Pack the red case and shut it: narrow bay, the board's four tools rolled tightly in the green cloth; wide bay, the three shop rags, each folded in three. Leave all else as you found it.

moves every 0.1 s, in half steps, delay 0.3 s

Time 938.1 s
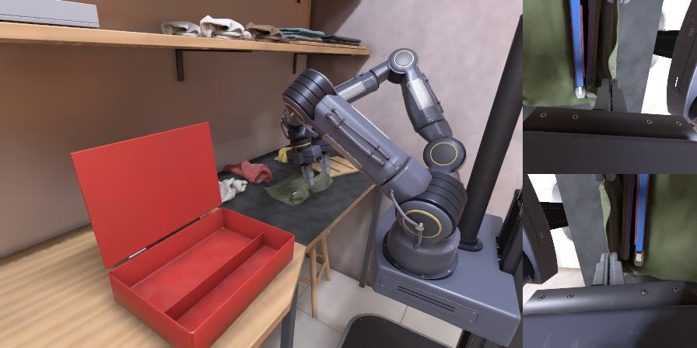C523 R564606499520595475427531560002e621513517 L546609478528595485571469437002e529527413

R493498504497500492500 L493496504494500494500
hold
hold
R502498499
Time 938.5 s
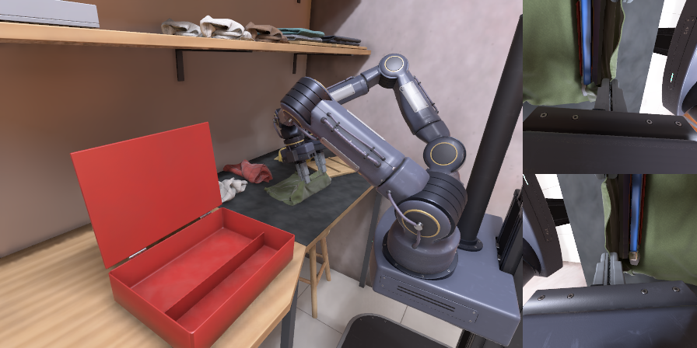C523 R561606501527592472429539558002e615517519 L543608480532592478570462439002e528532419

hold
hold
hold
R493500504498500497500 L494500502496500498500
R485504513494500494500 L487502506494500494500
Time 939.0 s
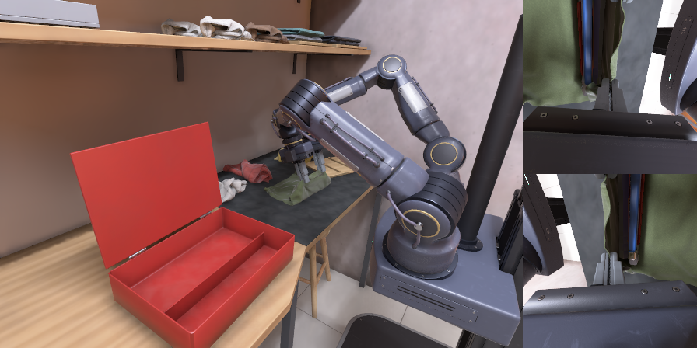C523 R561605502529591472429541558002e614518519 L543608481533591477569459440002e528532419

R481508515493500493500 L485506510493502493500
R485510513494500492500 L487508509493502493500
R485510510494500492500 L488508508494500494500
R485512510494500492500 L487508509496500493500
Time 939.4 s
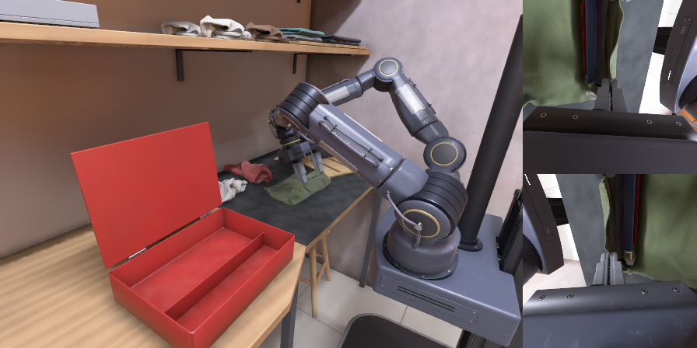C523 R558606504532590469430544557002e612520520 L541608482536590474568456441002e528534421

R488514511496500493500 L487510509496500493500
R489514509494500494500 L490512507493500493500
R490514507494500494500 L492512506493500493500
R492514506494500492500 L493512504494500494500
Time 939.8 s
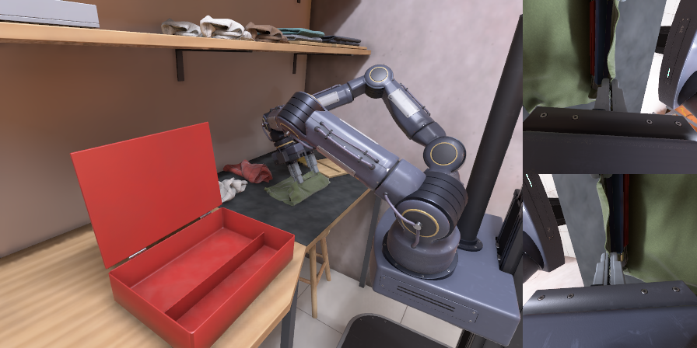C523 R555609506537586465433550555002e606526521 L538610484540587470565450442002e527540426

R492514503496500493500 L494510502497500495500
R494512502497500495500 L497508499497502495500
R498506501
R500502500 L502500499
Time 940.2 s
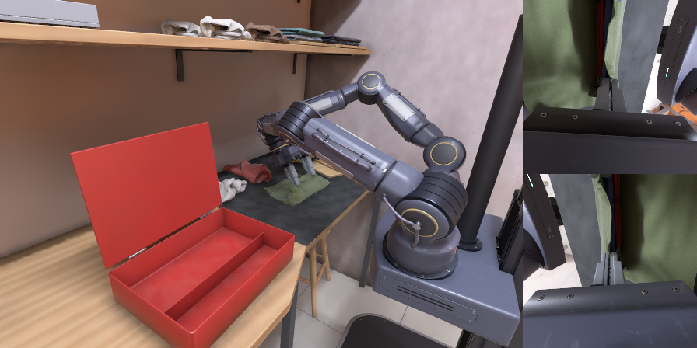C523 R553612508541583462436556552002e602532523 L536613486544583466562445445002e528546430

hold
hold
hold
R495504503500500500516 L495504503500500500516
R491508508500500500525 L491510508500500500525
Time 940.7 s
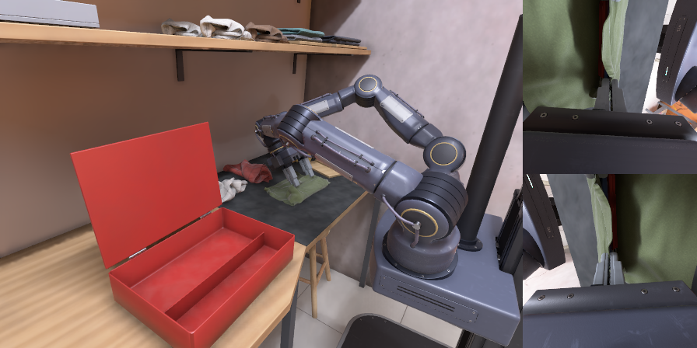C523 R552613509542582461437557552002e599535523 L536614486545582465561443445002e528548432

R491508508501500502500 L491510508501500502500
R493504504502500503534 L493506507502500503526
R493502504503500505500 L493502504503500505500
R493504504503500505500 L495504503503500505500
R497504502511500512500 L495502503511498512500
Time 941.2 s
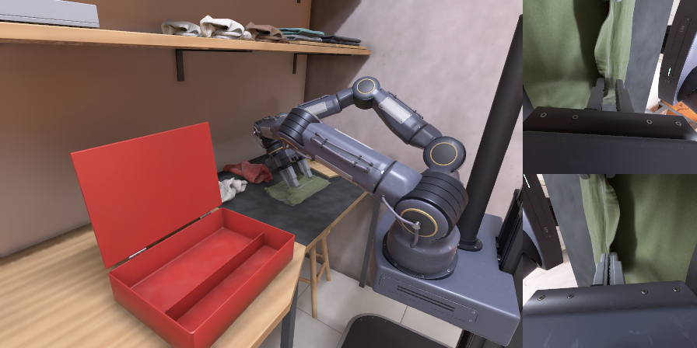C523 R551615510542582461436557552002e598536523 L534615488545582465561443445024e528550434

R502502499518500519500 L495500503518498519500
R502498496520500523500 L494496502520498523500
R502500499520502523500 L495498503520500523500
R498500501518502524500 L493502504519500521500
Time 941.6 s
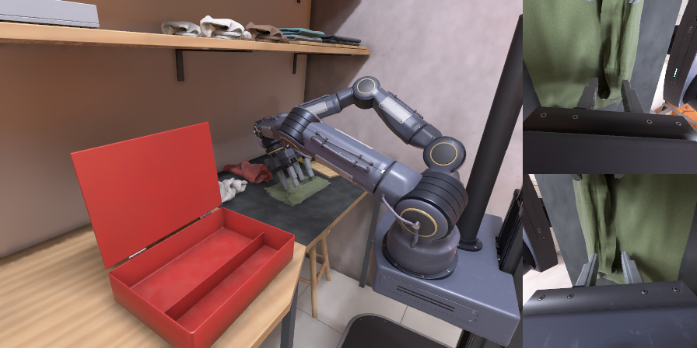C523 R549616511538585464434552554036e599535523 L533616489541586469564448443036e528549433

R497500502517502522497 L493502504519498521497e496470469
R497502502516500520497 L494502502518498519497
R497504502516500516496 L497502502515500519500
R498506501512500514500 L498506501512500514500
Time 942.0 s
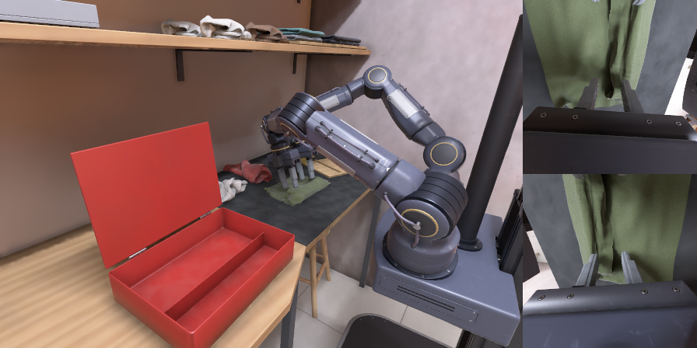C523 R549616511524594475428535560036e606526521 L531616490528594480571465438036e528539426

R499508498507500510500 L500508500508500509497
R502510499504500507500 L501510497506500506500
R502508499505502504496 L502508496503500505500
R503510498505502504500 L502510496503500505500
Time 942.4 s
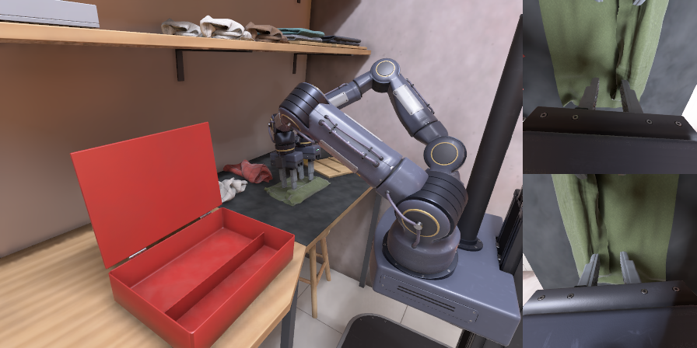C523 R548617512510599487424516563032e610521519 L530617491515599492575484435033e528534421

R502510496503500505500 L502510499503500505496
R502510496503500505500 L501510497503498505500
R502508499505500504500 L502510499505498504500
R502506499 L503506498504500502500
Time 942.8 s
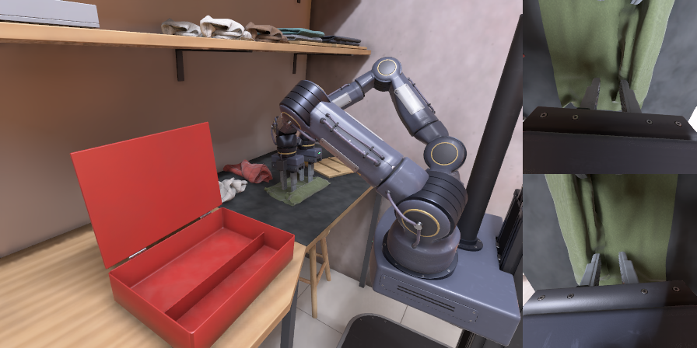C523 R548620512506599490424511564028e611520519 L530620491511599496575489435030e528533420

R501502497501500502500 L501500497
R502498499501500502497
hold
R497496502500500500500 L497496502
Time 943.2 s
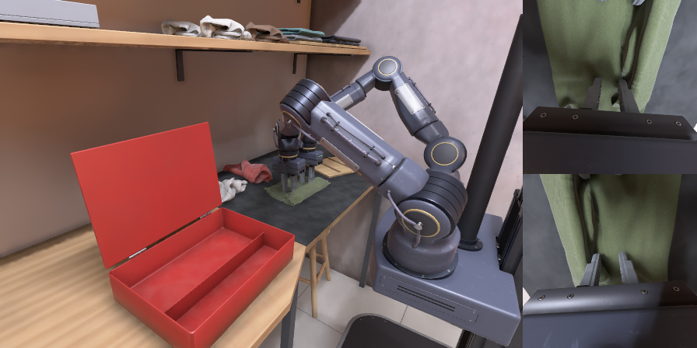C523 R549622512504600493424507564028e611519518 L530622490508600498576493435026e528532419

R493494504500500500508 L493494504
R490492507 L492492506
R492488506 L492488506
R494484509496500498500 L489484502499500498500
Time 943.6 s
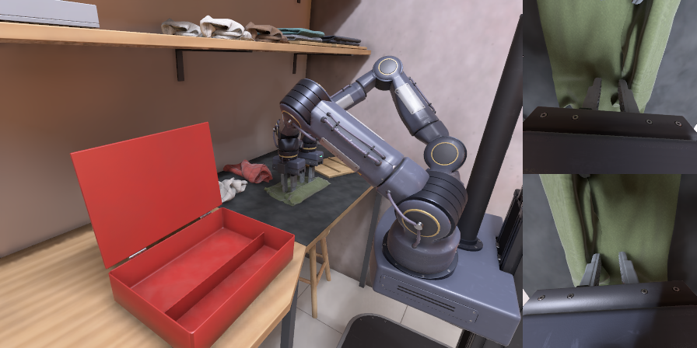C523 R548622512503600493424507564025e611519518 L530622491508600499576493435026e528532419

R496478512495500496500 L487480499496500498500
R498476516497500495500 L484476498495500496500
R497476514497500495500 L484474498497500495500
R498476516497500495500 L483474497497500495500
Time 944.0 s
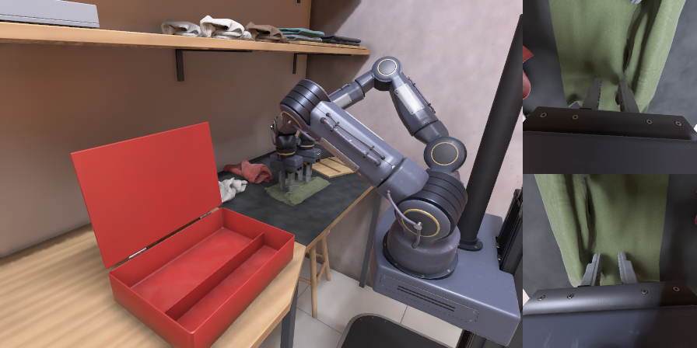C523 R546619514504600492424508564026e611519519 L528620492508600498576493435026e528533420

R497476514497500495500 L486476497497500495500
R498484508 L492486498
R501494502
L501498497
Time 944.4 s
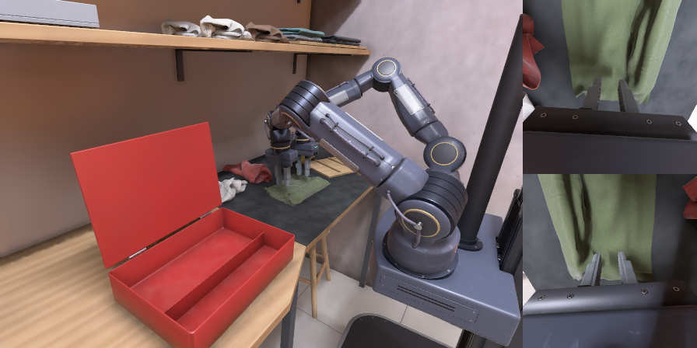C523 R546615517507599489424512564026e611520519 L524615492511599495576488436026e528533420

R502498499
hold
hold
R493506512501498502500e494514509 L489508509499498503500
R485514524504496502500e487522513 L479518519500496507500
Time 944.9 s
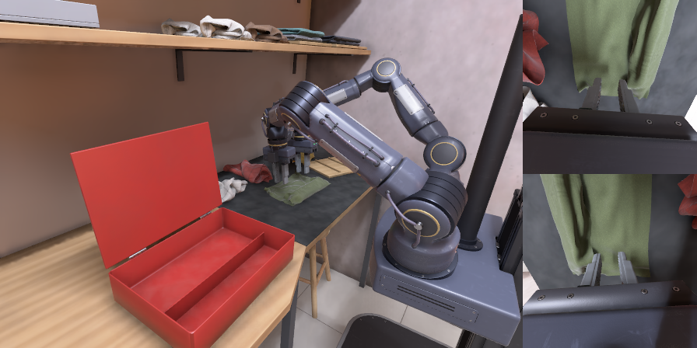C523 R545613518509599488424514564026e611520520 L523613492513599494575486436026e528533420

R480520531507496503500 L473524525501496509500
R478520529508496504503 L473522525503496508503
R478520529508496504500 L472522523503496508500
R478518529507496503500 L476520521503496508500
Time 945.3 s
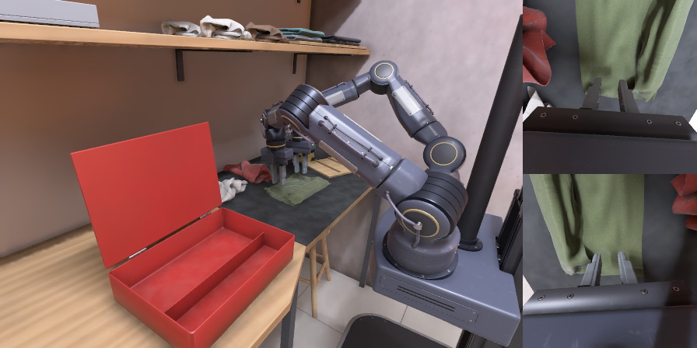C523 R543615522508599490423512563026e610523521 L520615494510599494577489437026e528535423

R482516524505496504500 L483516514503496505500
R488514518 L490512507502498503500
R493512512504500502500 L497510502502500503500
R498510504504500502500 L499510503502500503500
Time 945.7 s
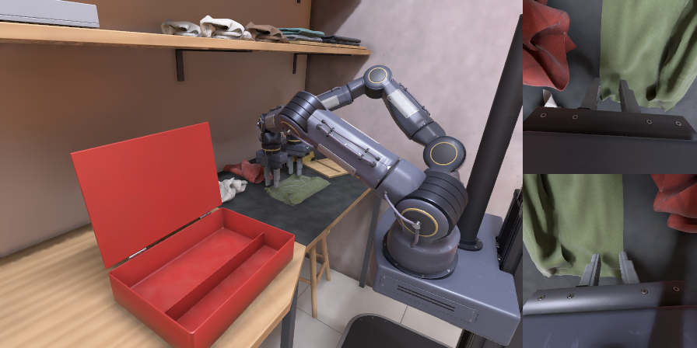C523 R539619528506600495421508561029e606527522 L515620499505600496579493439029e529540428

R499506498502500503500 L500508500502500503500
R499506498502500503500 L499508498502500503500
R500508500 L499506498
R500508500501500502500
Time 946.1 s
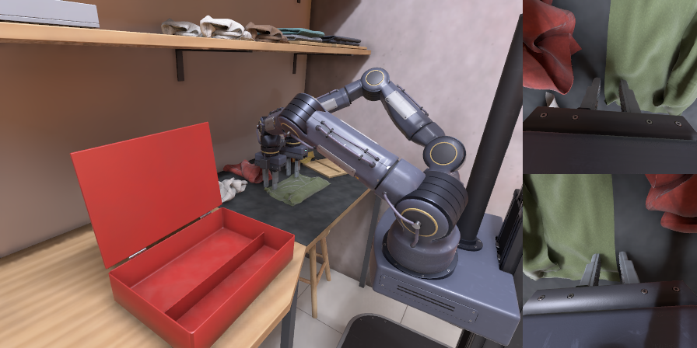C523 R537622530504600497421505561029e605528523 L513622500504600497579496439029e528541428

R500504500501500502500
hold
hold
L502502499500500500497
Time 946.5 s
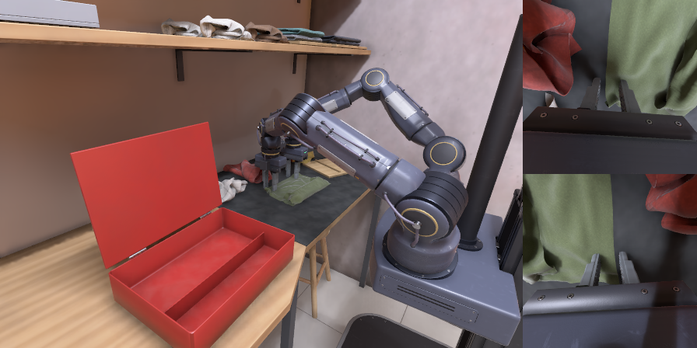C523 R537623531503600498421503561029e605529523 L513624500502600498580497439029e528541428

hold
R502502499500500500496 L502500496
L502500496501500502495
R503502498501500502493 L502500496501500502495
R505502497 L503502498
L503502498500500500496
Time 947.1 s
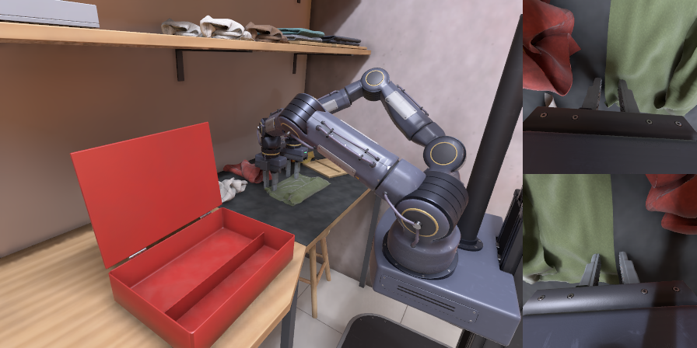C523 R537623531502600498420503561029e605529523 L513624500502600498579497439026e528541428

R503502498500500500497 L505502497
R503502498500500500493 L502502496500500500497
R502502496
R503502498500500500497 L503502498500500500497
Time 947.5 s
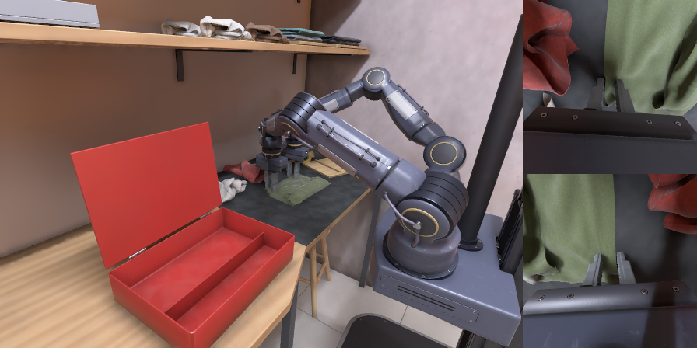C523 R537623530502600498420503561020e605528523 L514624500502600498579497439017e528541428

R505502497 L504500495
R503502498500500500497 L505502497501500502497
R505502497 L505502497
R505502497501500502497 L505502497500500500497
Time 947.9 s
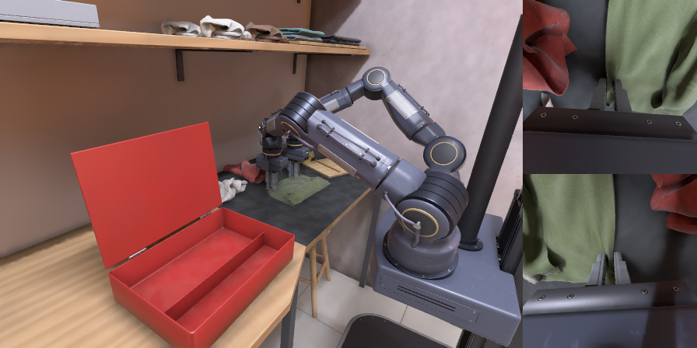C523 R538623530502600498420503561012e605528523 L514624499502600498579497439011e528540428

R506502494 L506502494
R507502496500500500495 L506502494
R508502494 L507502493
R508502494
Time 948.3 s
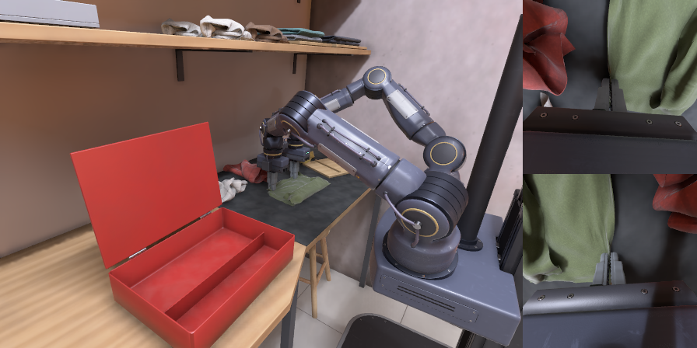C523 R538623529502600498420502561003e606527523 L515623499502600498579498439002e528539427

hold
L505502497
hold
hold
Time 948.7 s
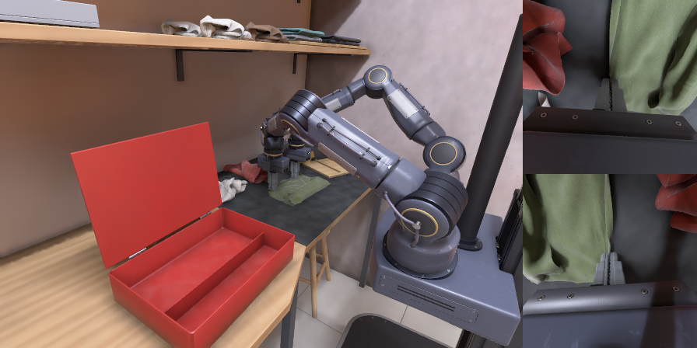C523 R539623529502600498420502561002e607527523 L515623499502600498579498439002e528539427

hold
R506490494496500493500 L504492495496500493500
R507478493491500487500 L507480493492500488500
R506466491489500483500 L509468492489500483500
R509460489486502483500 L511462491488502482500
R514456486486502483500 L512460489486502483500
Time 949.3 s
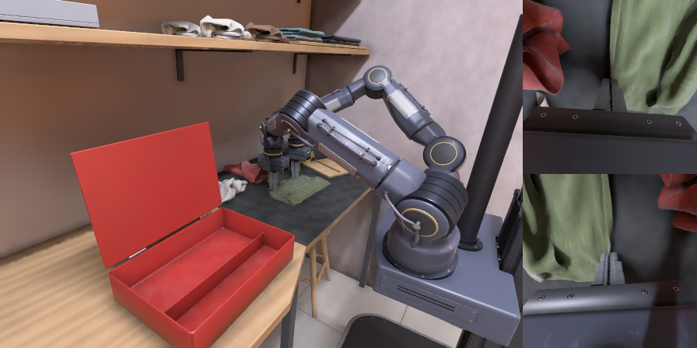C523 R540622528504600496421506561002e607527523 L516623498504600496579494439002e528539427

R518454483489502483500 L517458486487502485500
R520454479492502488500 L519458482492502488500
R522456478 L520460479497502495500e497486485
R527460475501504502500 L525464476502504503500
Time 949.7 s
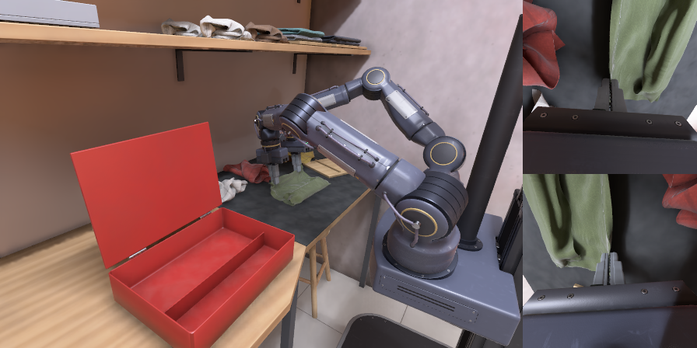C523 R542614526516598487423521560002e605528522 L518615496516598487577479440002e529541429

R530464473506504508500 L528466474506502508500
R536470471511502512500 L532470472511502512500
R538474470514502517500 L534476472514502517500
R536480468516502520500 L533482470516502520500
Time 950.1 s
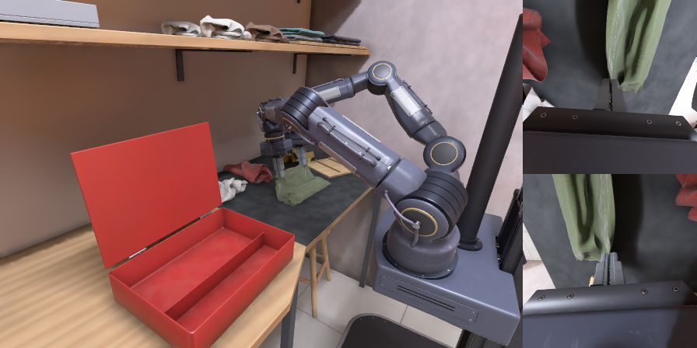C523 R547605522518597485425523562002e608523520 L523607492518597486575477438002e529537426

R536486468519502521500 L533488470519502521500
R535494469519502521500 L532494472519502521500
R532498472516500520500 L529498475516502520500
R522500483509500513500 L520500484511500512500
